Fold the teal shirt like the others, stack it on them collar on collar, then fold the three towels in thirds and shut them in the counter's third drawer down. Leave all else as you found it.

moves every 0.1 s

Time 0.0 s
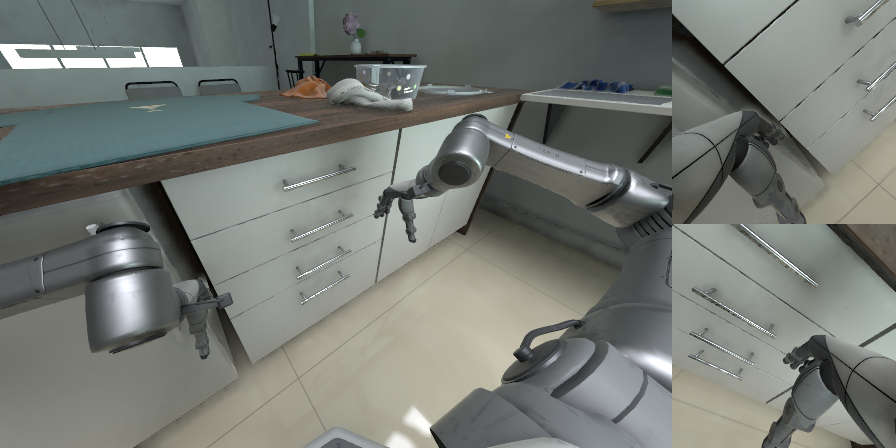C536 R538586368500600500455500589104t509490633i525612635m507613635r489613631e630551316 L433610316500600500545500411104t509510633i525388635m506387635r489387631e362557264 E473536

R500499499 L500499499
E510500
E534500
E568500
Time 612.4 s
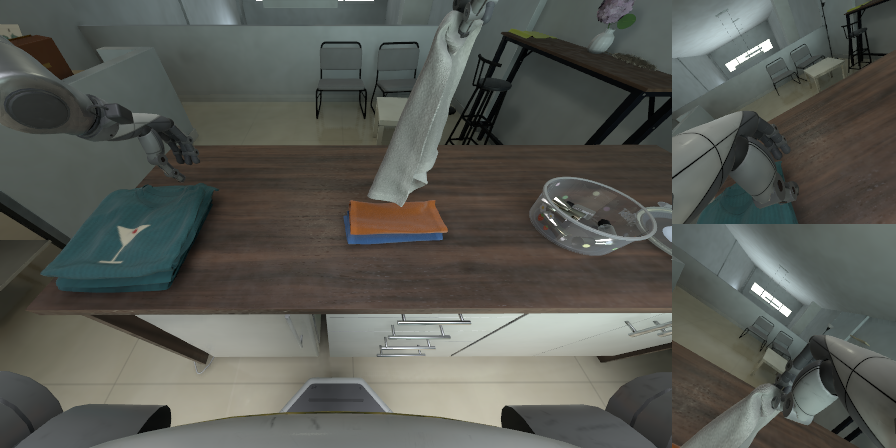C549 R542511355504592539507461592001t516534634i525551635m507552636r489551632e621493290 L418572357515599508501508400042t514478634i525420635m507420635r489420631e356508261 E500549

R469499507t505540481
R469499507501497500500t505540481
R469499507501497500500t505540481
R469500507500497500500t505540481
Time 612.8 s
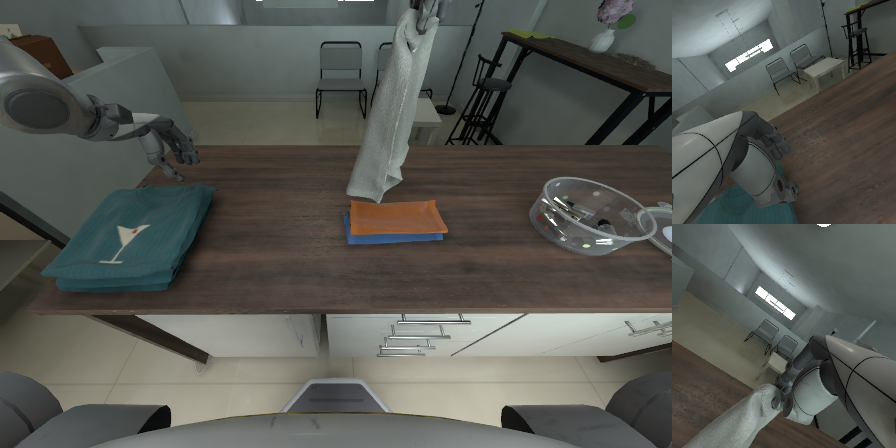C549 R529511359502592539504461592001t516534634i525551635m507552636r489551632e611490299 L418572357515599508501508400042t514478634i525420635m507420635r489420631e356508261 E500549

R469500507500497500500t505540481
R469499507501497501500t505540481
R469499507501497501500t505540481e474494513
R471499507t505540481
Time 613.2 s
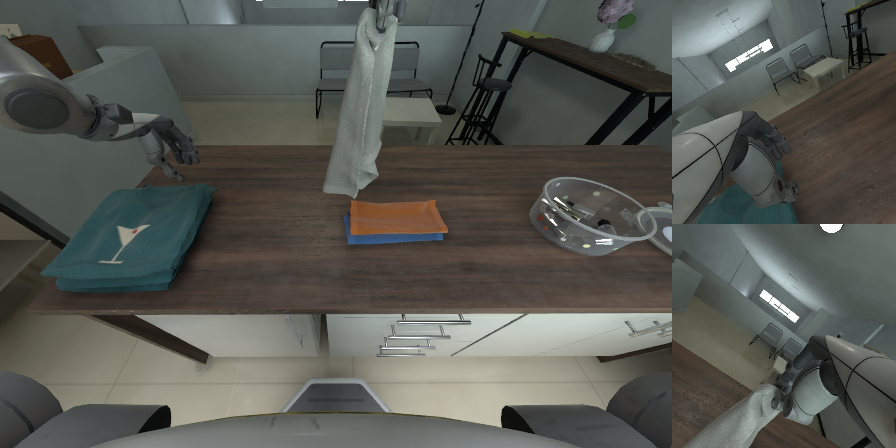C549 R515511362500592539501461592001t516534634i525551635m507552636r489551632e600488305 L418573357515599508501508400042t514478634i525420635m507420635r489420631e356508261 E500549

R477500506500498500500t505540481
R485502505t505540481
R489502505t505540481
R489502505t505540481
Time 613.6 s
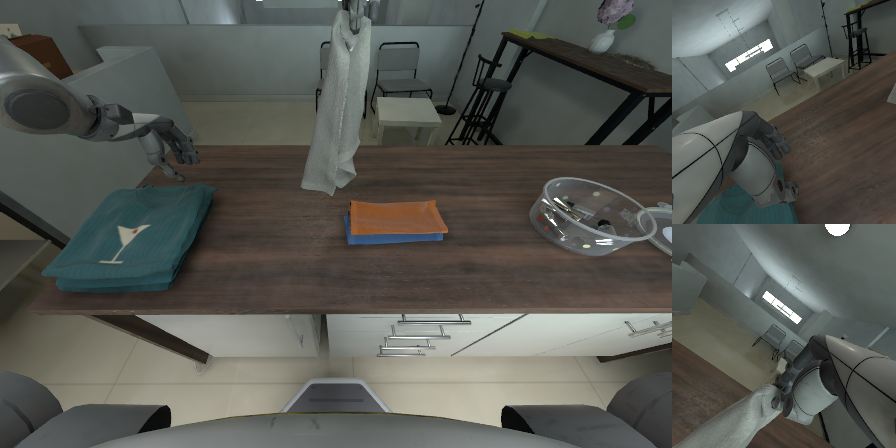C549 R506512365500592538499462592001t516534634i525551635m507552636r489551632e593487309 L418573357515599508501508400042t514478634i525420635m507420635r489420631e356508261 E500549

R489502504t505540481
R488503504t505540481
R488502505t505540481
R488502505t505540481
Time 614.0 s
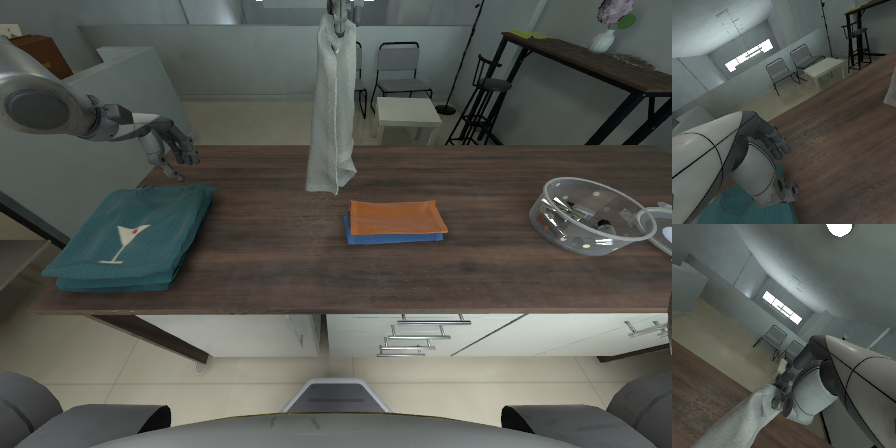C549 R502513368500592539499461592001t516534634i525551635m507552636r489551632e587487312 L418573357515599508501508400042t514478634i525420635m507420635r489420631e356508261 E500549

R489502505t505540481
R489503505t505540481
R488503505t505540481
R488502505t505540481
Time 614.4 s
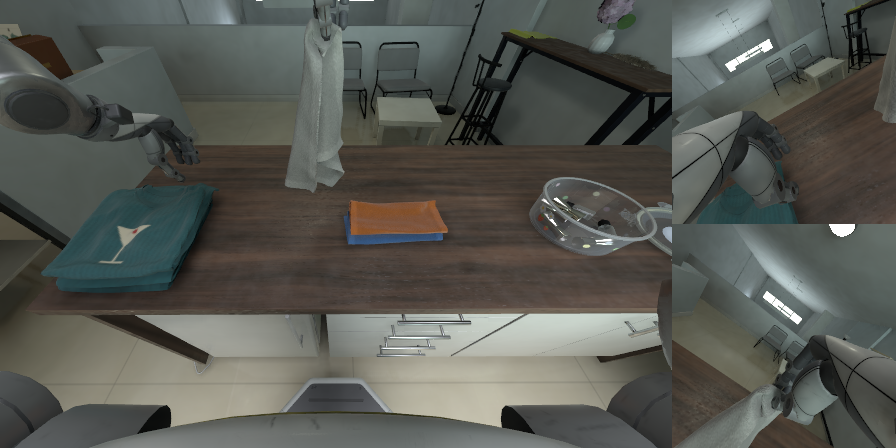C549 R495515371500592539499461592001t516534634i525551635m507552636r489551632e582488314 L418573357515599508501508400042t514478634i525420635m507420635r489420631e356508261 E500549

R488502505t505540481
R488502504t505540481
R488502504t505540481
R489502505t505540481
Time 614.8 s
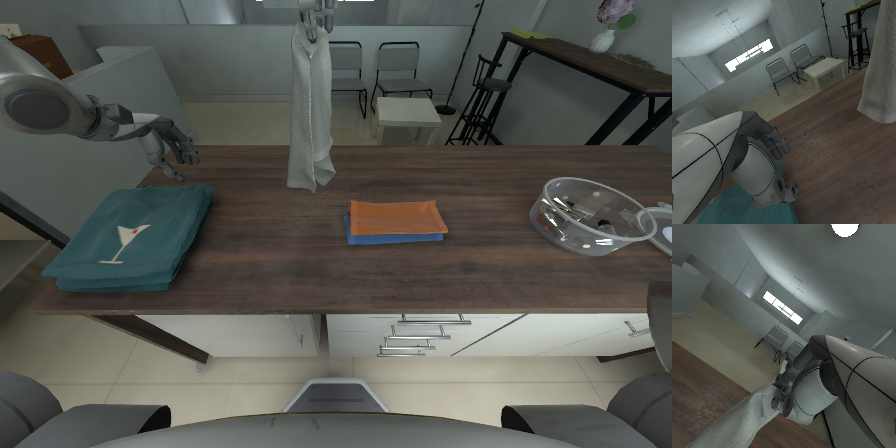C549 R490516373500592538499462592001t516534634i525551635m507552636r489551632e576488316 L418573357515599508501508400042t514478634i525420635m507420635r489420631e356508261 E500549

R489502505t505540481
R489502505t505540481
R494501502t505540481
R499500500t505540481
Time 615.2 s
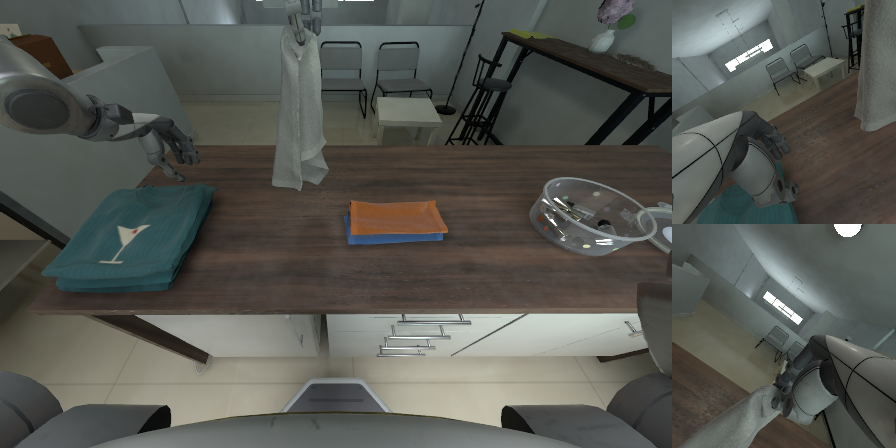C549 R485517376500592539499461592001t516534634i525551635m507552636r489551632e572489317 L418573356515599508501508400042t514478634i525420635m507420635r489420631e357508260 E500549

Rt505540481
R502499498t505540481
Rt505540481
Rt505540481
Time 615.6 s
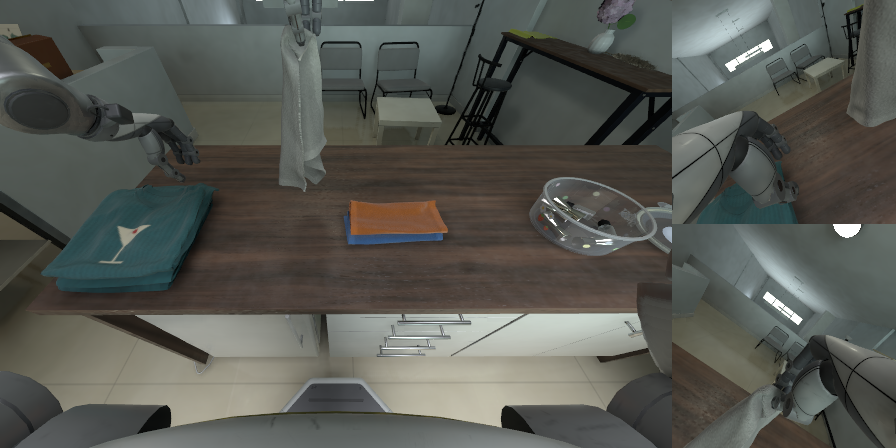C549 R485517376500592539499461592001t516534634i525551635m507552636r489551632e572489317 L418573357515599508501508400042t514478634i525420635m507420635r489420631e356508261 E500549

R501499499t505540481
R502499499t505540481
R503499499t505540481
Rt505540481
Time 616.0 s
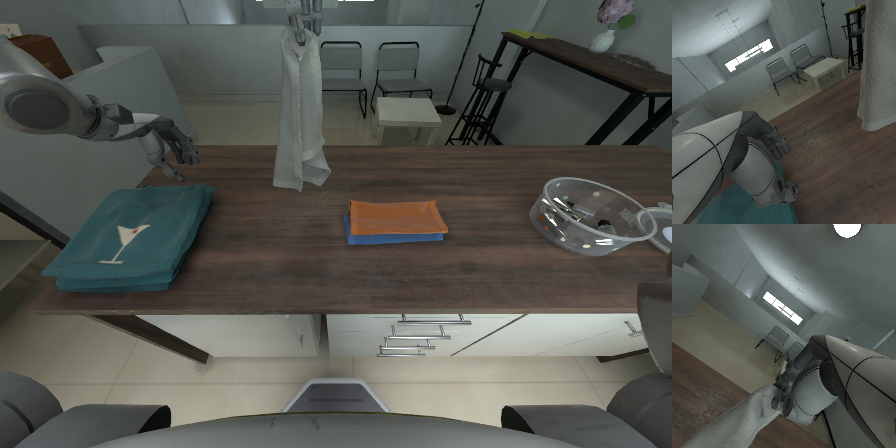C549 R486517376500592539499461592001t516534634i525551635m507552636r489551632e572489317 L418573357515599508501508400042t514478634i525420635m507420635r489420631e357508261 E500549

Rt505540481
Rt505540481
Rt505540481
Rt505540481
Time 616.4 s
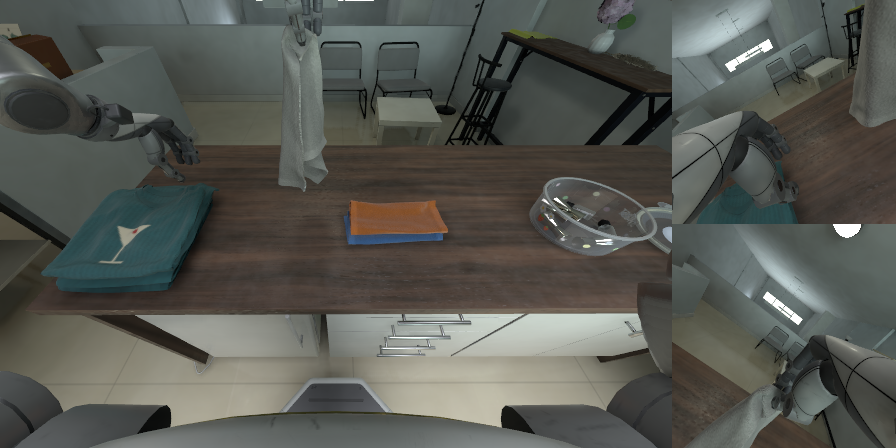C549 R486517376500592539499461592001t516534634i525551635m507552636r489551632e572489317 L418573357515599508501508400042t514478634i525420635m507420635r489420631e357508261 E500549

Rt505540481
Rt505540481
Rt505540481
Rt505540481
